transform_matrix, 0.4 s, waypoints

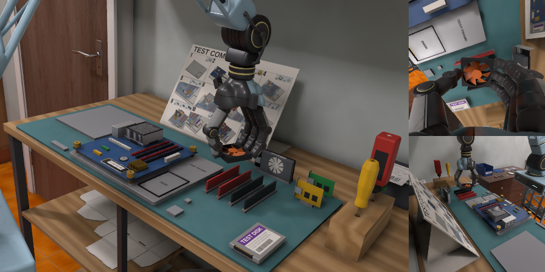R 683 55 117, 1 0 -100, 99 -14 1, 64, tips 0 -45 176, 30 43 178, 0 43 178, -30 43 178. Base. Camera 79 -598 514, 57 72 -39, 80 -59 8
matrix: 0.137 0.991 0.006 0.683 0.991 -0.137 -0.001 0.055 0.000 0.006 -1.000 0.117; gripper: 0.064; thumb: 0.000 -0.045 0.176; index: 0.030 0.043 0.178; middle: 0.000 0.043 0.178; ring: -0.030 0.043 0.178
base: 0.000 0.000 0.000

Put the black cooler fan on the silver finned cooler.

matrix: -0.386 0.922 0.000 0.658 0.922 0.386 0.002 0.136 0.002 0.001 -1.000 0.115; gripper: 0.049; thumb: 0.000 -0.025 0.171; index: 0.030 0.031 0.176; middle: 0.000 0.031 0.176; ring: -0.030 0.031 0.176
base: 0.000 0.000 0.001
